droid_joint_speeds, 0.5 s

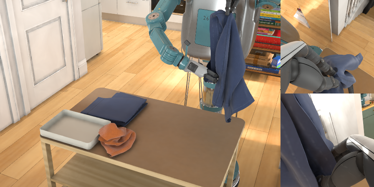R joints 68 8 -81 49 136 -55 -16, 466 99 1134, -64 55 -53, 66 75 -1, 19, tips 15 30 124, 21 64 125, 4 64 125. L joints 131 22 -99 96 119 -103 -125, 415 122 1409, 64 0 -77, 72 -34 60, 0, tips 17 -36 126, 22 -52 126, 4 -49 126. Torso joints 503. Base. Camera 1934 425 1829, -80 -38 -47, -43 90 0

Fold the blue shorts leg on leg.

[0.00, 0.00, 0.00, 0.00, 0.00, 0.00, 0.00, 0.80, 0.000, 0.000, 0.000, 0.000, 0.000, 0.000, 0.000, 0.000, 0.000, 0.00, 0.00, 0.00, 0.00, 0.00, 0.00, 0.00, 1.00, 0.000, 0.000, 0.000, 0.000, 0.000, 0.000, 0.000, 0.000, 0.000, 0.000, 0.000, 0.000, 0.000]
